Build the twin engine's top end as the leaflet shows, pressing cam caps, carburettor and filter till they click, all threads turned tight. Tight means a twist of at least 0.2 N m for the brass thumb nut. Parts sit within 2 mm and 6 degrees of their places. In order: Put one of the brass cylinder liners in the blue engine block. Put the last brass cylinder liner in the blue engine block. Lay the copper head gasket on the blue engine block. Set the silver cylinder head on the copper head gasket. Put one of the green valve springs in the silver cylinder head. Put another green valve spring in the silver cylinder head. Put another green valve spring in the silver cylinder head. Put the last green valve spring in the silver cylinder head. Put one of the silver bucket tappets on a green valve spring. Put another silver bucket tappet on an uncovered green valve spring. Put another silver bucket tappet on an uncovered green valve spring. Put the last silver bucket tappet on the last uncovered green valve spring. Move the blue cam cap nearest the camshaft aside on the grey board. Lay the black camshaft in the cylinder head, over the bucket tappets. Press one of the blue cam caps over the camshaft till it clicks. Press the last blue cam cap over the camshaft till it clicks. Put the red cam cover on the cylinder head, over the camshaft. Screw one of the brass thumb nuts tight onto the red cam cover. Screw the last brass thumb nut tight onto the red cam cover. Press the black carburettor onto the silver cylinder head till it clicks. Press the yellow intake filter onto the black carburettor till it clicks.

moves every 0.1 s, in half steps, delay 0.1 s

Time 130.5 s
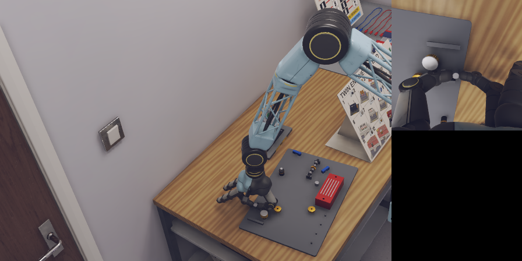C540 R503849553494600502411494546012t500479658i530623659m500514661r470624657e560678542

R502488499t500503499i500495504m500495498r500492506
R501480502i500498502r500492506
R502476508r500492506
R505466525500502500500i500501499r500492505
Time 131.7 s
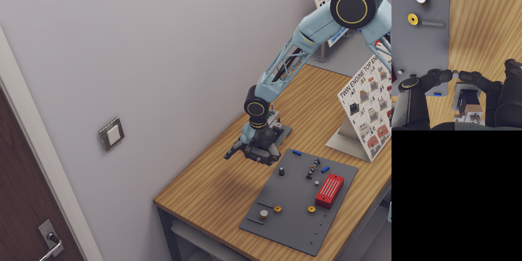C540 R511822587494600503414494550011t500479658i530611668m500513660r470606671e582664557

R529442621500506500500e550490545
R530448623500506500500
R530452628500506500500
R529464630502506499500
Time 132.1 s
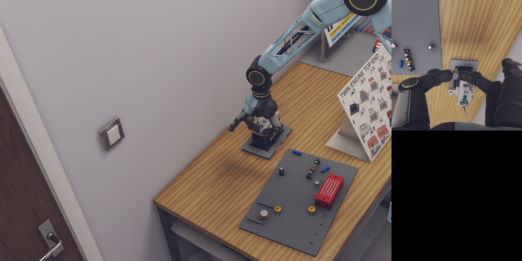C540 R517811612494600503416493553011t500479658i530606671m500513660r470606671e593662567

R529478630
R527498618500504500500
R524518592500504500500
R515532560500504500500
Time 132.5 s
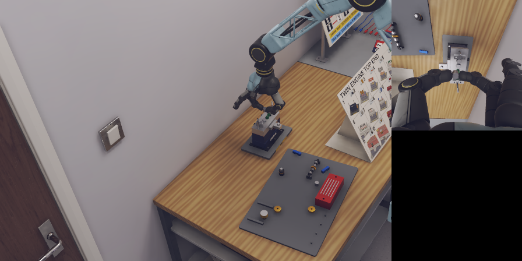C540 R523807637494600503417494556011t500479658i530606671m500513660r470606671e598666577

R506536531
R503534514
R503526505
R500518500
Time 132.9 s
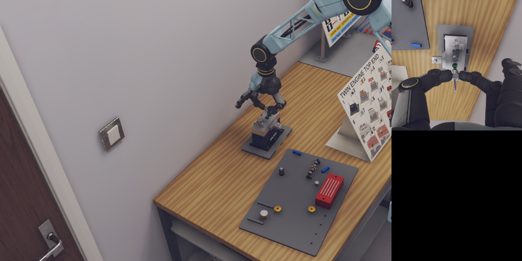C540 R525814643495600503418494557011t500479658i530606671m500513660r470606671e597671584

R499510498
R500504500
hold
R500500500
hold
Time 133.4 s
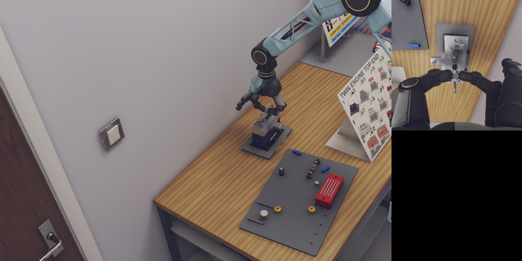C540 R525816643495600503418494557011t500479658i530606671m500513660r470606671e596673584

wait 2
R500502500
R500506500
R500510500
R498512501
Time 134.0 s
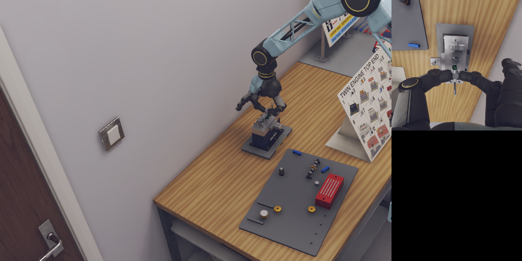C540 R525817643495600503418494557011t500479658i530606671m500513660r470606671e596673585

R498512501
R500512500
R500512500
R500510500
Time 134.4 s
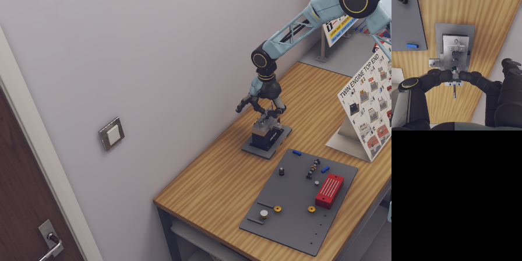C540 R524819643495600503418494557011t500479658i530606671m500513660r470606671e595674585

R500510500
R502508499
R502508499
R500510500
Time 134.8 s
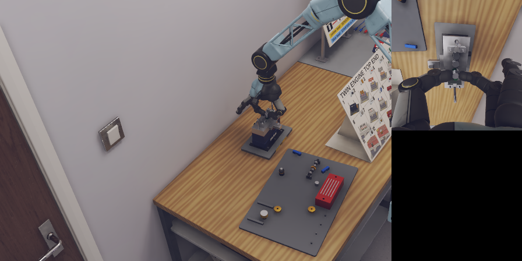C540 R524821643495600503418494557011t500479658i530606671m500513660r470606671e595675586

R500512500
R500510500
R500504500
hold
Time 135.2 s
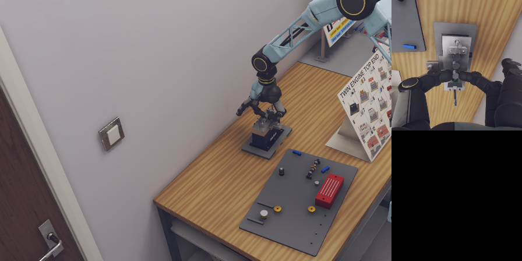C540 R524823643495600503418494557011t500479658i530606671m500513660r470606671e594677587

hold
Rt500502500m500497499
R500498500t500501500m500499500
R500496500t500499500m500501500
R500494500
R500488500t500498499m500501499
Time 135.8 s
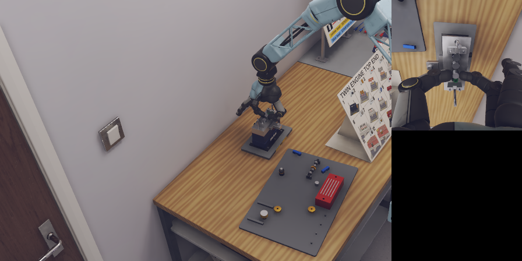C540 R524823643495600503418494557013t500479658i530606671m500515661r470606671e594676586

R500480500
R501466497t500495500m500504500
R503456494t500493500i500508495m500509500r500509495
R507454487500494500500t500491501i500513491m500512500r500514491
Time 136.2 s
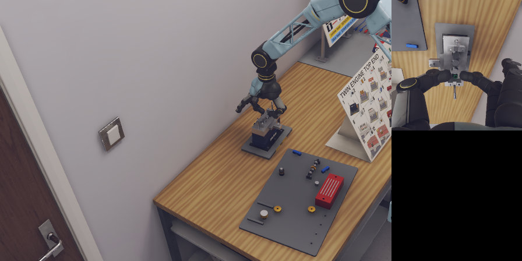C540 R524818643495600503418494557018t500476658i530606670m500517660r470606671e595674585

R511458478500488500500t500491502i500514490m500511500r500513491
R520466459499476498500t500495501i500510492r500506495
R532476439499466498500t500499500i500506495r500505495
R545496413499452498500t500500499r500505496
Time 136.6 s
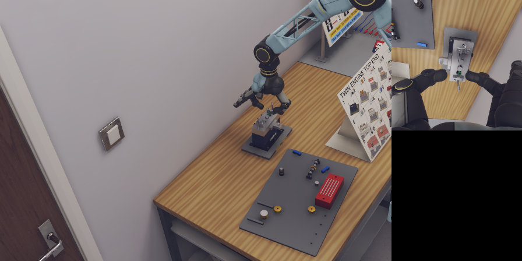C540 R527810637495600503412494547039t500467659i530622660m500529660r470620661e600668581

R552514396499444498500i500502498
R557532388499440498500
R556540391499440498500i500501499
R555550394497438499500e524490502
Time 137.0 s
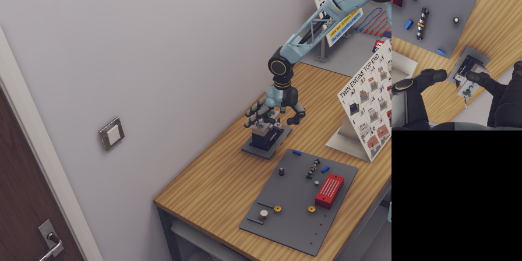C540 R538814616494600501401494510039t500467658i530624657m500530660r470624657e607660576

R553552395497438499500e518496508
R553558395497438499500
R553560397497440499500
R551564398497440499500
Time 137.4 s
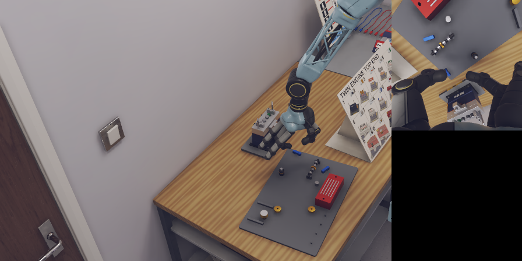C540 R548825595495600499406495467039t500467658i530625657m500530660r470624657e610658576

R549562404498442501500
R543554417498450501500
R535544432498460501500
R524532452498478501500
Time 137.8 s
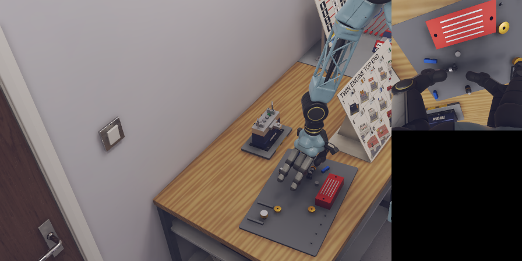C540 R557837577495600496425494434039t500467658i530625657m500530660r470624657e605660576

R516522471500492500500
R507510484
R504506491
hold
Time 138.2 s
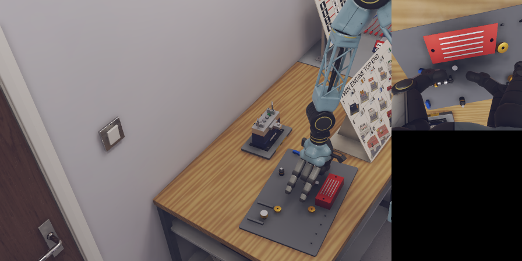C540 R560841571496600496429494429039t500467658i530625657m500530660r470624657e599662573

hold
hold
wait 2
R501510502t500504500m500496500
R501520502t500506500m500495500
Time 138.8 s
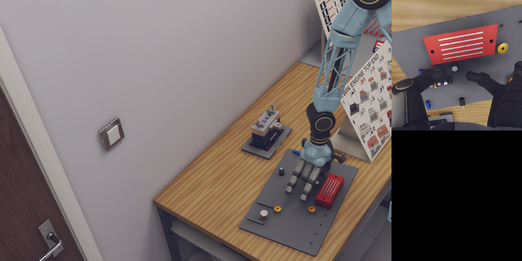C540 R560841571496600496429494430039t500467658i530625657m500530660r470624657e599662573

R499530503m500495500
R499532503m500495500
R501528502t500503500m500495500
R502522499m500495500
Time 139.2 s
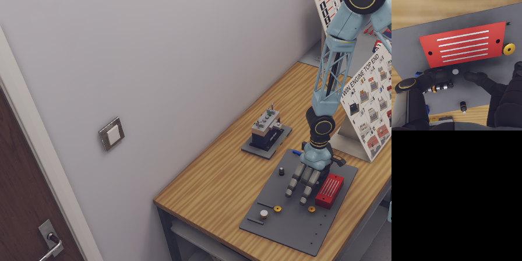C540 R560846572496600495429494430028t500473658i530625657m500524660r470624657e594666574

R500514500t500503500m500495500
R500508500t500504500m500495500
Rt500504500m500495500
Rt500504500m500495500
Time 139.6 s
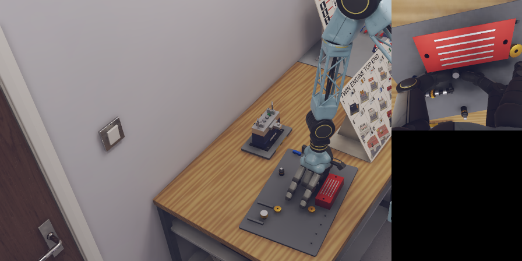C540 R560850572496600496429494430019t500475658i530625657m500518660r470624657e590668574

Rt500504500m500495500
Rt500504500m500495500
Rt500500499m500498499
Rt500501498i500494505m500496497r500496503
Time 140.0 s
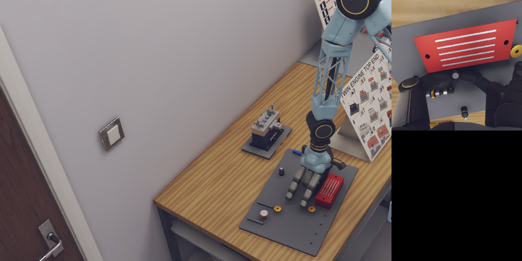C540 R560849572496600496429494430012t500479658i530625657m500514661r470624657e590668574

Ri500493506r500493506
R500496500t500504499i500492506m500495498r500493506
R500486500i500492506r500492506
R499470503i500492506r500493505
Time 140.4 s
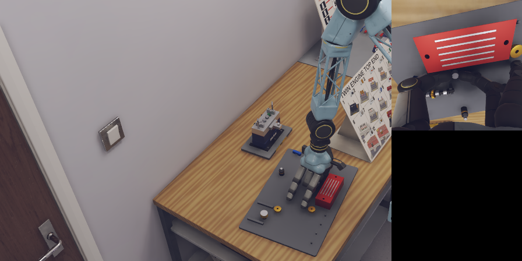C540 R560849572496600496429494430011t500478657i530618662m500513660r470619662e590668574

R498452505t500503499i500493505r500495504
R493432516500510500500i500493505r500494504
R484416532503528498500r500496502
R473406554505544497500i500496502m500495497r500499500
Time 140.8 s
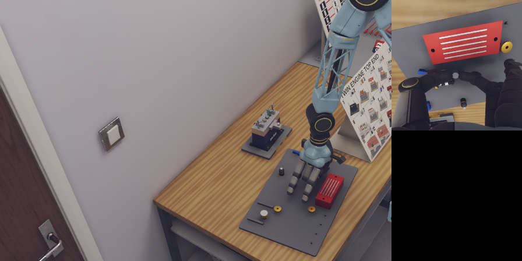C540 R560841573496600496428494431010t500479658i530609669m500513661r470611668e599662573

R465402572504552495500i500499501r500498501
R458406592504558495500
R453414604507560496500
R449424609508560498500i500501499r500498501
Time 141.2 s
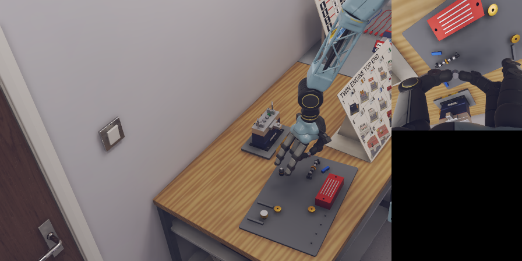C540 R554821586497600501409498459010t500479658i530607671m500513660r470608670e611652568

R446434613509558500500
R446444620509558500500
R443456623510558501500i500499500
R441468625510560501500
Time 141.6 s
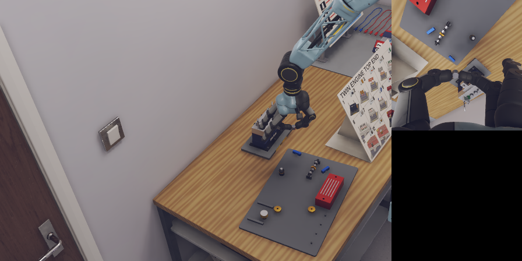C540 R544807609500600506400500499010t500479658i530607670m500513660r470606671e610652566

R441482627511560503500e449544528
R444504621511556503500e443554534
R450532608512550505500e437562535
R463550581511542503500e439558527
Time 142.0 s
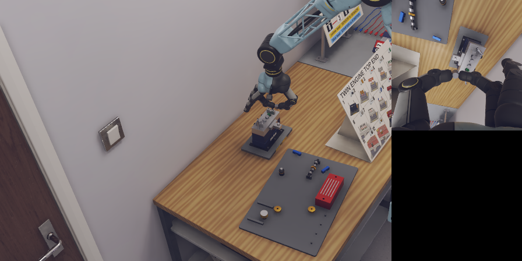C540 R532803634503599512408498540010t500479658i530606670m500513660r470606671e600660572

R476554548509530504500
R489546522506518503500
R498536508
R499526503
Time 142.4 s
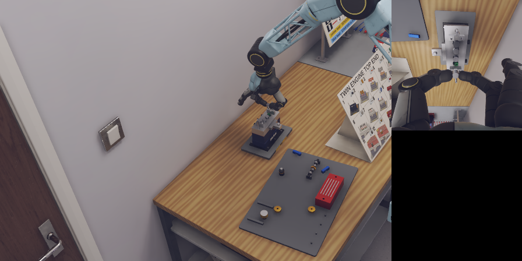C540 R527812646504599515420494560010t500479658i530606670m500513660r470606671e591670577

R500516500t500502499i500501500m500496498r500501499
Ri500502499r500503498
Ri500503498
R500500500502500499500r500503498
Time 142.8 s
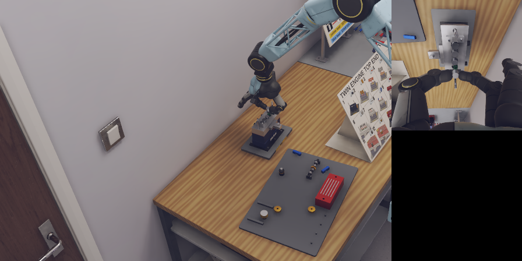C540 R527816646504599516420493560011t500479658i530607670m500513660r470606670e589672577

hold
hold
hold
hold
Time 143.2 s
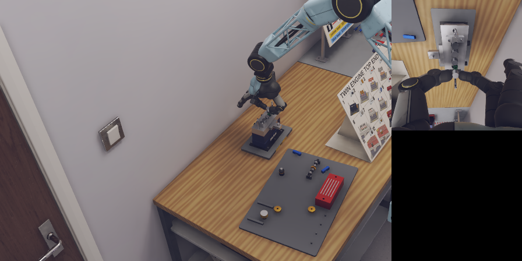C540 R526816646504598517420493560011t500479658i530609668m500513660r470609668e589672577

R500504500
R500510500
R501514502
R501512502
R500510500
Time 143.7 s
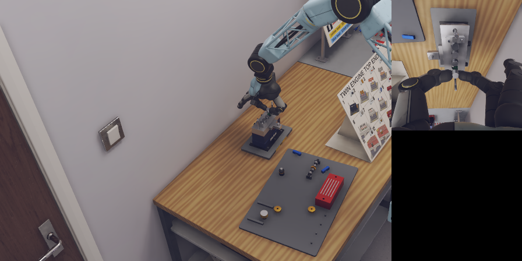C540 R527818646504598517420493560011t500479658i530609668m500513660r470609668e588673577

R500510500
R500512500
R502510503
R502508503
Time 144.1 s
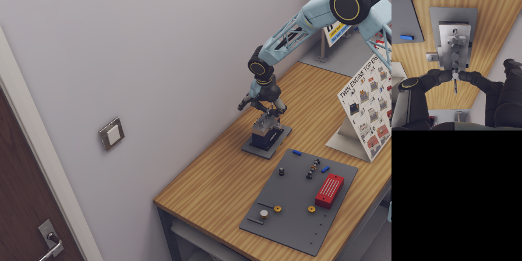C540 R527820646504598517420493560011t500479658i530609668m500513660r470609668e587674578

R502508503
R501510502
R500512500
R502512499
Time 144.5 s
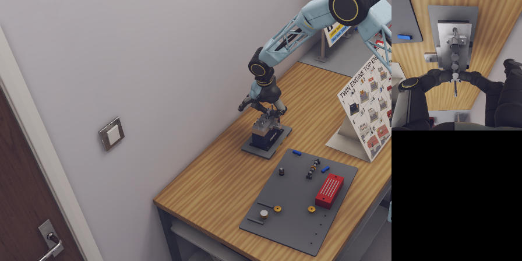C540 R527822647504598517420493560011t500479658i530609668m500513660r470609668e587675579

R502508499
hold
R500500500
hold
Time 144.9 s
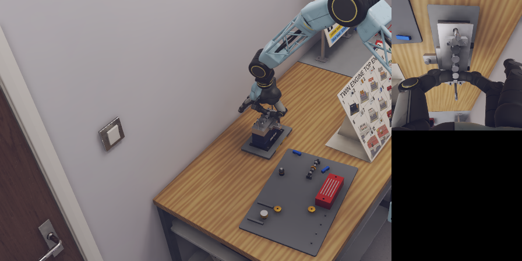C540 R527823647504598517420493560010t500479657i530609668m500513660r470609668e586676579

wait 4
R500498500t500501500i500501500m500497499
Rt500501500i500501500m500499500
R500496500t500499500i500499500m500501500
R500496500
R500488500t500499499m500501499
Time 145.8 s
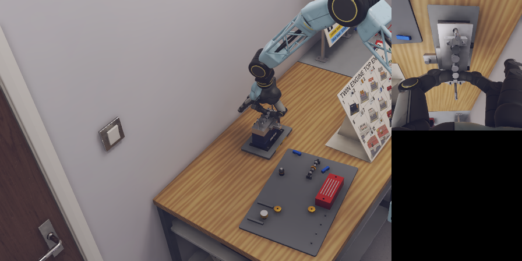C540 R527823647504598517420493560012t500479658i530610668m500514661r470609668e586676579

R502482499t500498499
R503474496t500495500i500501500m500504500
R509472491t500492500i500507496m500510500r500507496
R522462469497492499500t500490501i500510493m500512500r500510493
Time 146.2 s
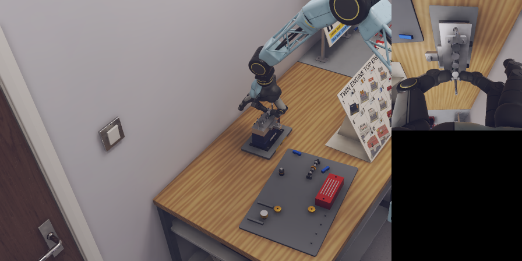C540 R527820647504598517420493560016t500476657i530609668m500516660r470609668e588674578

R542454444496480497500t500490500i500511492m500512499r500511492
R564450418494462497500t500489504i500509493m500512500r500508494
R578454401490448494500t500489510m500512506r500505496
R585464390489442492500t500491510i500502498m500509508r500502498
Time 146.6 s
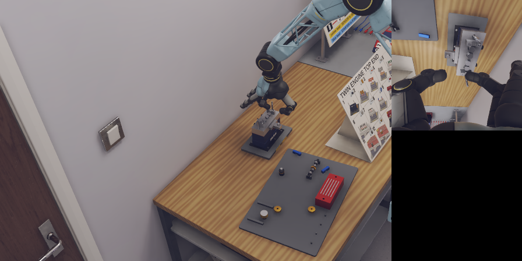C540 R535812637503599516413495549042t500465658i530622659m500530660r470622659e596663572

R588474387489440492500t500496505i500502498
R588492382487440493500t500499500r500502498
R587510385488440495500t500501498i500501499r500504496
R584536391488440495500t500501499
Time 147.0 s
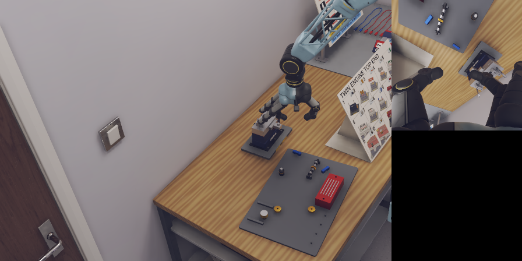C540 R551806614501599511400500509059t500457667i530624657m500540668r470621660e612650564

R579560399488440495500t500501499
R565590415489440497500t500501499
R549610436488442500500
R532608459490450499500
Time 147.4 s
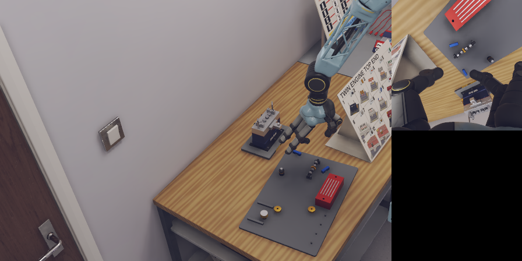C540 R567817594501600505405502467058t500458666i530625657m500539668r470622660e617648564

R518592479493462499500
R506564490496478500500
R503542496498492501500
R502522499
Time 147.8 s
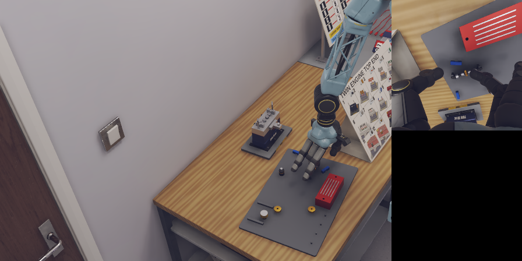C540 R571836588500600500418500442057t500459666i530625657m500539668r470622660e609659576

R502510499
R500504500
hold
hold
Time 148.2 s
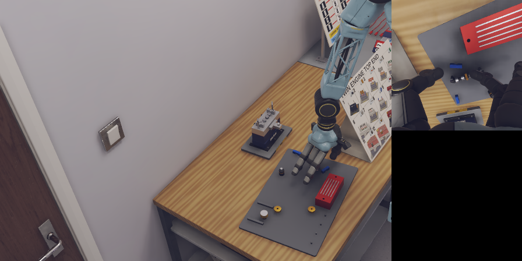C540 R571839588500600500418500442057t500459666i530625657m500539668r470622660e607661577

hold
hold
R502510499t500503495m500497495r500503497
R502520499t500504493m500495493
R500530500m500496493
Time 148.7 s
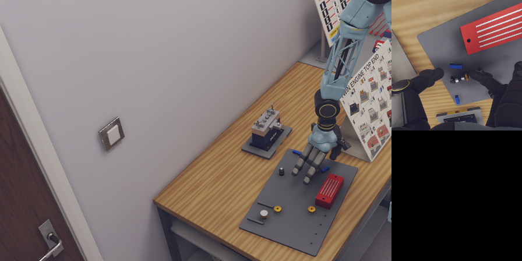C540 R571841588500600500418500442053t500461663i530625657m500537665r470621660e606661577

R501532502t500502496m500496497
R500530500m500496499
R500522500t500501500m500495500
R500512500t500502501m500495500
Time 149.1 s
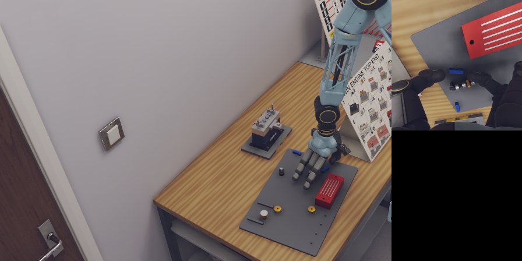C540 R571847588500600500418500442045t500464657i530625657m500532660r470621660e600665579

R502508499t500503501m500495500
Rt500503500m500495500
Rt500503500m500495500
Rt500505500m500495500
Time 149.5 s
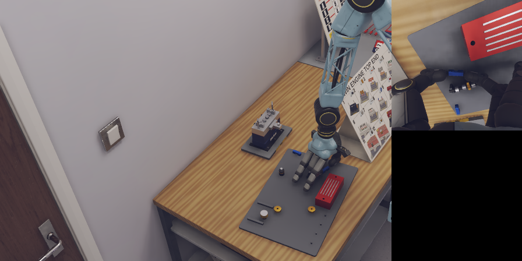C540 R571848588500600500418500442036t500466658i530625657m500526660r470621660e598667579

Rt500506500m500495500
Rm500495500
Rt500501500m500495500
Rt500501499i500499501m500497498r500503497
Rt500502498i500495505m500495497r500501499
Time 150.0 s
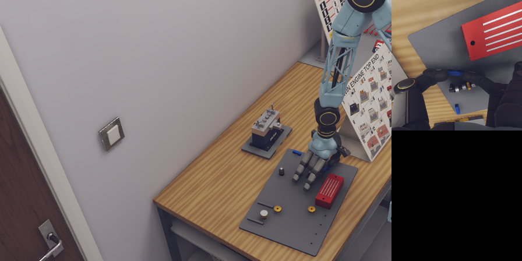C540 R571848588500600500418500442027t500470659i530625657m500521661r470621660e598667579

Rt500503498i500493506r500498501
Rt500504499i500493506m500495499r500498502
Rt500505499i500494505m500494498r500498502
R500496500i500493505m500493498r500498501
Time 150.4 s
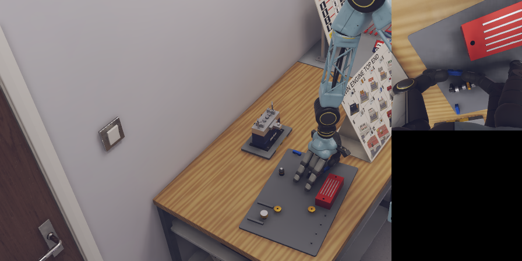C540 R571848588500600500418500442026t500471658i530618663m500520660r470615665e598667579

R500488500t500506498i500494505m500492497r500497502
R501476502500502500500t500507497i500494504m500491496r500495504
R503464501500508500500i500493504r500492505
R503462501500520500500
